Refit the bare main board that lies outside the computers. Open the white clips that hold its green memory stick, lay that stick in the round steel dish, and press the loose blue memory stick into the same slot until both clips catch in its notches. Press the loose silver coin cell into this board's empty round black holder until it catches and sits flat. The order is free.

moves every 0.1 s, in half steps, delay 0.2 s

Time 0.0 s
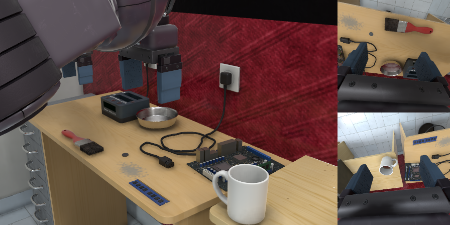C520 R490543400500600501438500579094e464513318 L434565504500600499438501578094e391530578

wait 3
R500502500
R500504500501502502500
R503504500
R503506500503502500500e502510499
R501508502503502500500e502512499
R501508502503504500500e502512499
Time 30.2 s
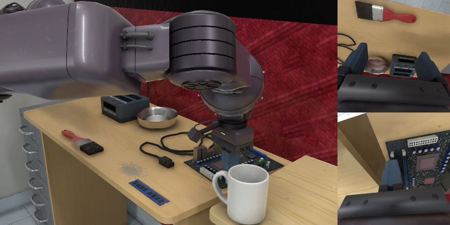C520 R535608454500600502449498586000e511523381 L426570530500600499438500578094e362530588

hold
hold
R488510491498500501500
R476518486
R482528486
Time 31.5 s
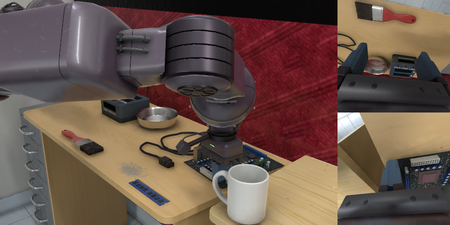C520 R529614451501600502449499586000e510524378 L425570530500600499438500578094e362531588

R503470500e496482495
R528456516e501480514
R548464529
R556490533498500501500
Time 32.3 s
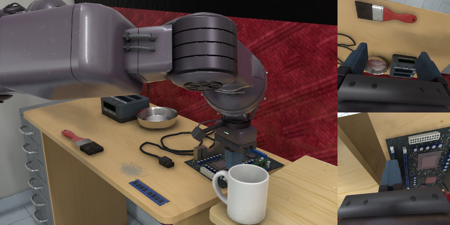C520 R539608456499600501449499586000e512524384 L426570530500600499438500579094e362531588

hold
hold
hold
R523502513
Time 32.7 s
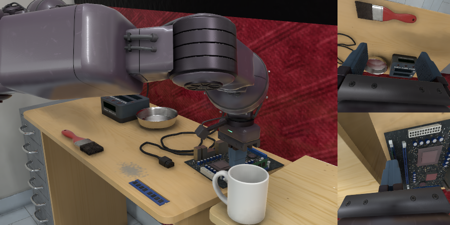C520 R540608457499600501449499586000e512524385 L426570530500600499438500578094e362530588

R545504529
R561504539
R569502540e509518564
R571500543
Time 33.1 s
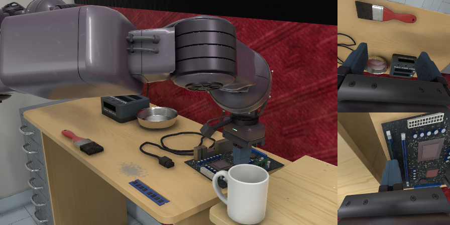C520 R545608460499600501449499586000e513526389 L426570530500600499438500578094e362530588

R571500543
R567506541
R558512536
R534522522
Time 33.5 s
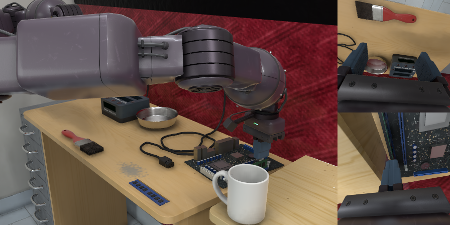C520 R560608469499600501449499586000e514531404 L426570530500600499438500578094e362530588

R513532507
R503534500
R498528501
R501520502
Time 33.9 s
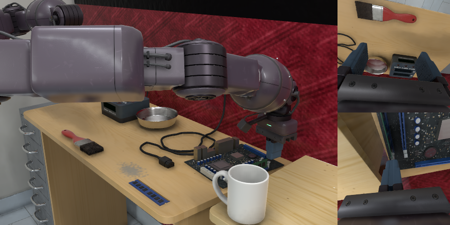C520 R569612474499600501449499586000e513538415 L426570530500600499438500578094e362531588

R505522504
R509522505
R505518504
R501496502e500490500
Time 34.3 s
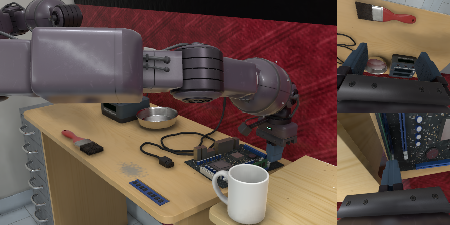C520 R570614475499600501449499586000e512540417 L425570530500600499438500578094e362530588

R500472500e503472490
R494454495
R487452490
R488476491
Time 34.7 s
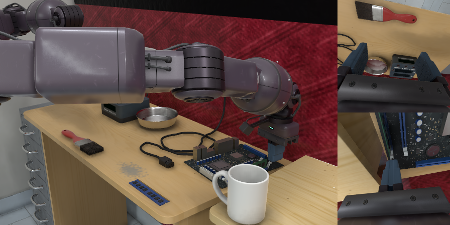C520 R570613476499600500449499586000e513539418 L426570530500600499438500579094e362531588

hold
R500502500
hold
hold
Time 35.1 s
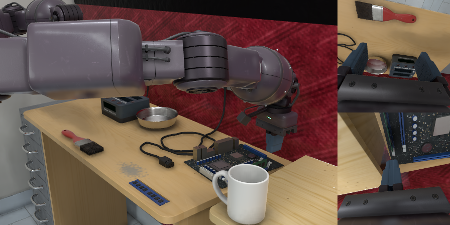C520 R568607474499600501449499586000e513534413 L426570530500600499438500578094e362530588

hold
R501506502
R501504502
hold
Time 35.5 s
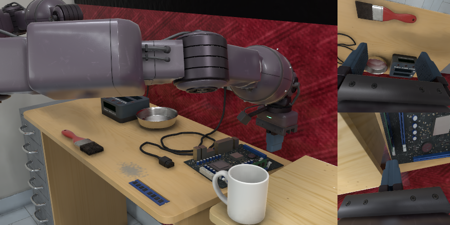C520 R568606474499600501449499586000e513534413 L426570530500600499438500578094e362530588

hold
hold
R477504487500500500524
R456506476
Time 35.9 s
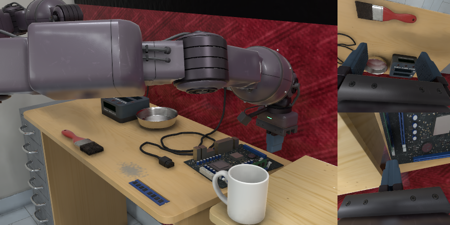C520 R568607474499600501449499586000e513534413 L426570530500600499438500578094e362530588

R446504466
R440506465e499472440 L500500500
R439510464500500500500
R444512467
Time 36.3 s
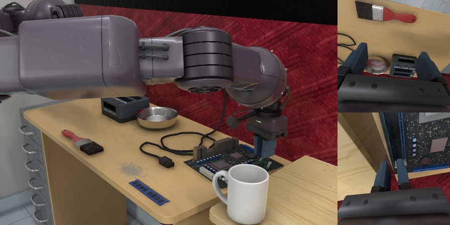C520 R559607469500600501449499586023e514531404 L426570530500600499438500578094e362530588

R464528477
R485544491
R496544498
R498532501
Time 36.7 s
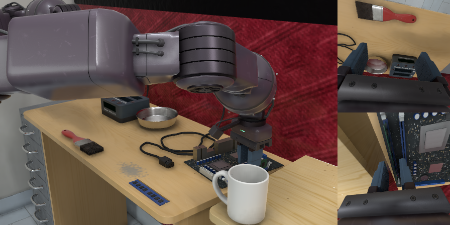C520 R549612463500600501449499586024e513528394 L426570530500600499438500578094e362530588

R498514501
hold
hold
R500502500500500500476
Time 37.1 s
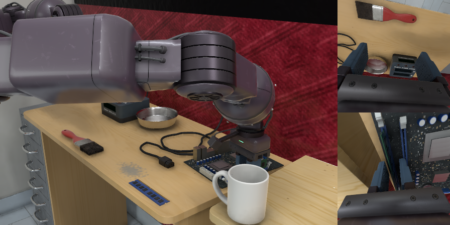C520 R549617463500600501449499586024e513531395 L426570530500600499438500578094e362530588

hold
hold
hold
hold
hold
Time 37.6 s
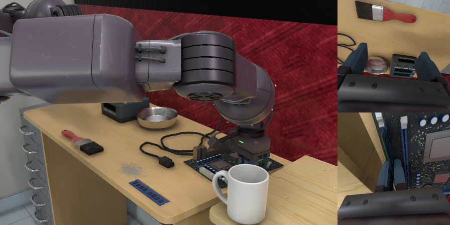C520 R549618463500600501449499586007e513531395 L426570530500600499438500578094e362530588

hold
hold
hold
R500500500
R502498499
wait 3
R500506500
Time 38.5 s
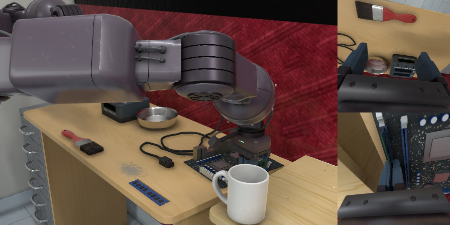C520 R549617463500600501449499586002e513531395 L426570530500600499438500578094e362530588

R500512500502498499500
R500512500504498492500
R500510500509500485500
R499510498513500480500e498488478
R500510500516500475500
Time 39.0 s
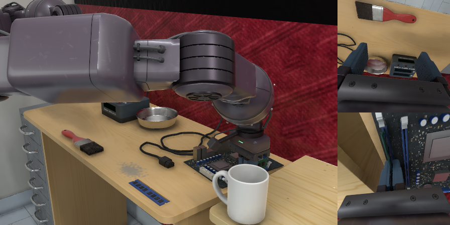C520 R549617463503600503448499586003e513531394 L425570530500600499438500578094e362530588

R499510498514500476500
R499512498513500477500
R499512498513500477500
R499510498513500480500
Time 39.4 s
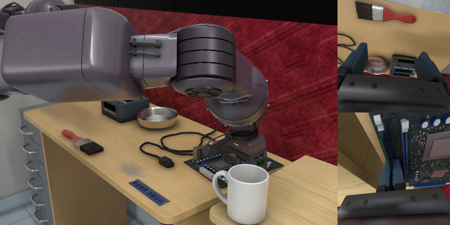C520 R549616463516598512448499586003e513528390 L425570530500600499438500578094e362530588

R499506496505500491500
R499502496498500501500
R499496496495500506500
R498488497493500511500
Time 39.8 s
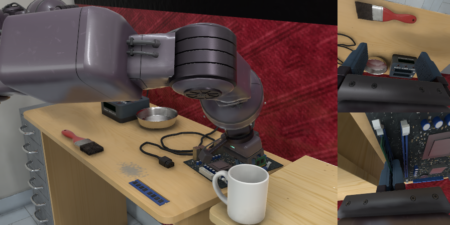C520 R549616463525595517449498586003e512528386 L426570530500600499438500578094e362531588

R500482500493500511500
R498482501493500511500
R498492501496500508500
hold
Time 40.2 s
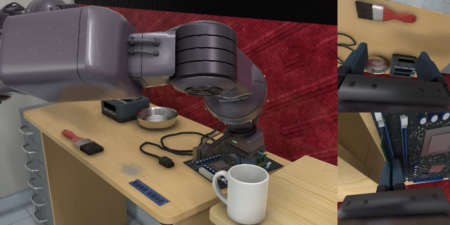C520 R549613462518598512449499586003e512527387 L426570530500600499438500579094e362530588

hold
hold
R499474498
R497448502e495472491
R487434515e496466495
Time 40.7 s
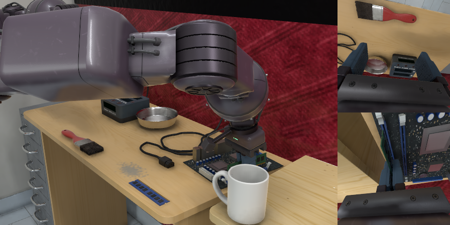C520 R548612463516598511449499586003e512526387 L426570530500600499438500578094e362530588

R466440531e498472507
R443466557e504486528
R423488580e508496552
R413502587e509504567
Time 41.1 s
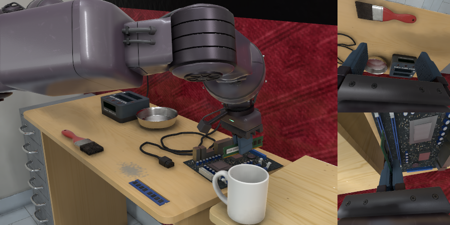C520 R545600466516598511449499586003e511520386 L426570530500600499438500578094e362530588

R413500590e506504574
R413500590503500500500e504504578
R415502593504500502500e500508581
R418502596506498505500e496510584
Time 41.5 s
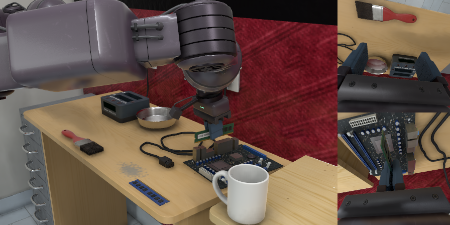C520 R527598484515598511449499586003e513520399 L426570530500600499438500579094e362530588

R421500597509500505500e492512585
R423502600512500506500e489516584
R425502603513500507500e485518582
R428500606516500508500e481522580
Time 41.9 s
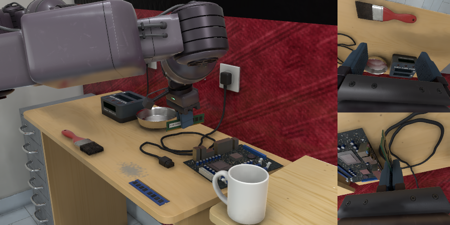C520 R509598504513598515449494586003e512522418 L426570530500600499438500578094e362530588

R431498607519500508500e477524578
R432502605520500510500e473526576
R437502602519500511500e471526573
R449500585515500509500e472522559
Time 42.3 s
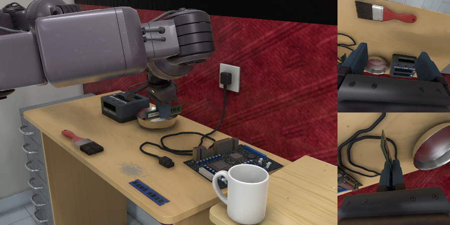C520 R493598527507596526450481584003e508526436 L426570530500600499438500578094e362530588

R462498559512500506500
R480498530
hold
R503502500
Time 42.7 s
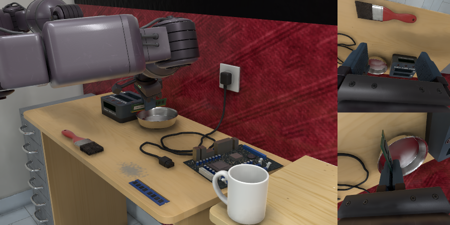C520 R481598545501593536451469582003e502531449 L426570530500600499438500578094e362530588

hold
hold
hold
hold
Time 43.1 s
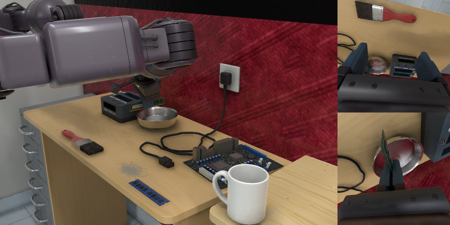C520 R480598547501593537451468581003e501532449 L426570530500600499438500578094e362530588

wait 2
R510508520508502504500
R522518541515502509500
R526526553516500511500
R526524556517500509500
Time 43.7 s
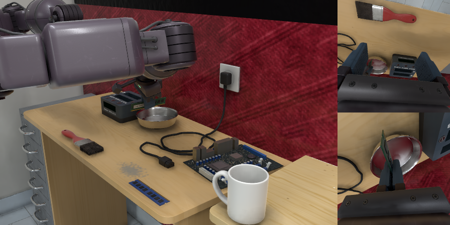C520 R481599548500592539452465581003e501533450 L426570530500600499438500578094e362530588

R518526539515500506500e487532515
R509530521510500503500e490524510
R502528509504500502500
R500522503501500502519
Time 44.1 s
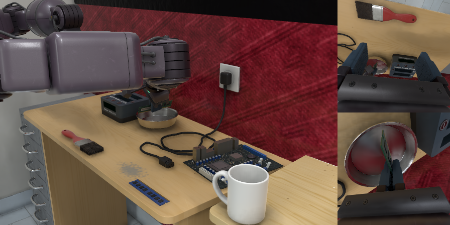C520 R487605559493586550455453576003e499542453 L426570530500600499438500578094e362530588

R503510500
hold
hold
hold
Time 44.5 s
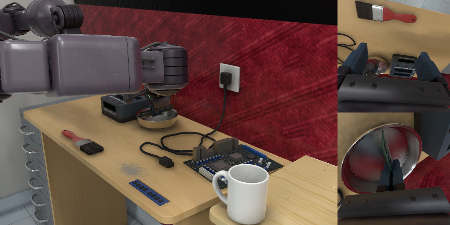C520 R487609560493586551456451575003e498545454 L426570530500600499438500578094e362530588

hold
R500500497499500498500
R507496489495500496500
R513496480488500494500
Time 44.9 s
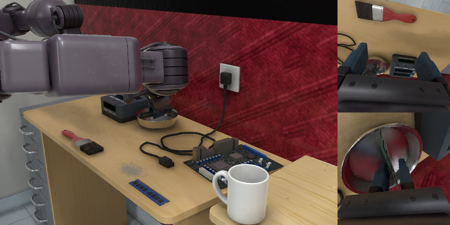C520 R487609560493586551456451575022e498545454 L426570530500600499438500578094e362530588

R516500475481500489500
R513504475477500487500
R511494479476500486500
R511480481477500487500
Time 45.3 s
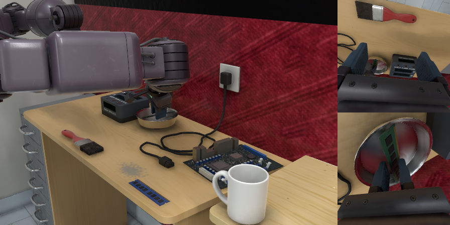C520 R490609555498591542453462580022e498543454 L426570530500600499438500578094e362530588

R509462488483502491500e495460514
R505460491487502493500e496462511
R502472496492500496500
hold
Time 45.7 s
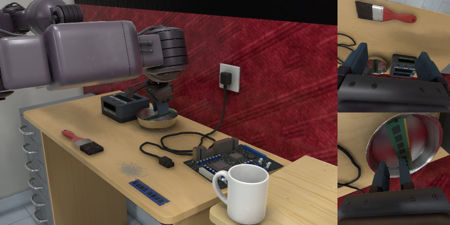C520 R491605552506595529451477584022e497536456 L426570530500600499438500579094e362530588

R500500500
hold
hold
hold
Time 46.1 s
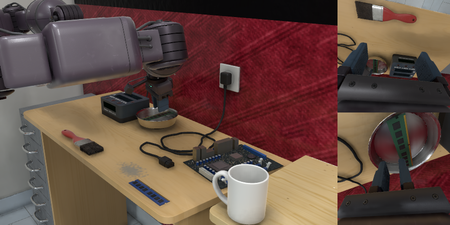C520 R492602552507596526451481585022e497533457 L426570530500600499438500578094e362531588

hold
R500500503
hold
hold
hold
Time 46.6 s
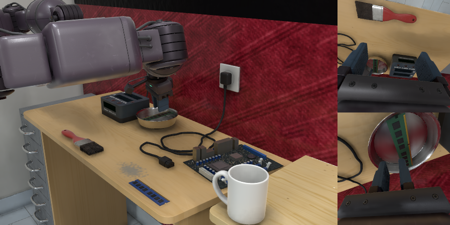C520 R492601552507596526451481585022e497533457 L426570530500600499438500578094e362530588

hold
R508484478
R520466454500500500503
R533460429505500504500
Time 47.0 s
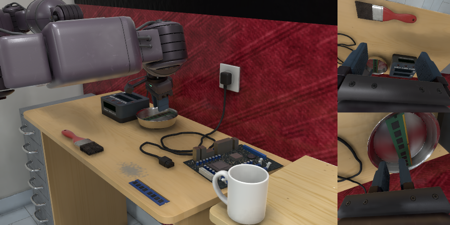C520 R492601551507596526451481585022e496533457 L426570530500600499438500579094e362530588

R536470419509498508500e548476405
R527486444506498508500 Le503514500
R510494480 Le504526499
Le504532499
